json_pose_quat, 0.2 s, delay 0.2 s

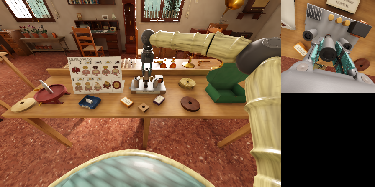R 733 229 192, -1 0 -100, 37 -93 0, 36. Camera 126 31 562, 68 28 -68, 38 -93 0
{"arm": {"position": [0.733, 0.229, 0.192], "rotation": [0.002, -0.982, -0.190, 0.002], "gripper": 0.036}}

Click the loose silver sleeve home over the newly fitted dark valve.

{"arm": {"position": [0.733, 0.228, 0.141], "gripper": 0.026}}
